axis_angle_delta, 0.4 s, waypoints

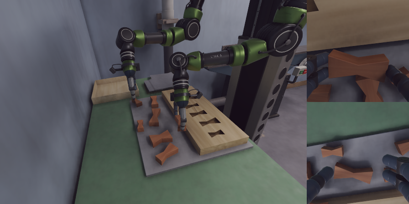R 603 -160 176, 0 0 -100, -34 -94 0, 68, tips 0 -43 146, 12 42 146, -12 42 146. L 482 49 89, 1 0 -100, 46 89 1, 74, tips 0 46 145, 12 -46 147, -12 -46 147. Base. Camera 806 450 499, -38 -76 -52, -87 49 -7

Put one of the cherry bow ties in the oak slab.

right position: 0.0 0.0 0.0; gripper: 6.9; thumb: 0.0 0.0 0.0; index: 0.0 0.0 0.0; middle: 0.0 0.0 0.0
left position: -7.2 -1.5 1.4; rotation: 0.02 0.01 -1.00 40.1; gripper: 6.0; thumb: 0.0 -1.8 -0.2; index: 0.0 1.6 -0.1; middle: 0.0 1.6 -0.1
base: 0.0 0.0 0.0
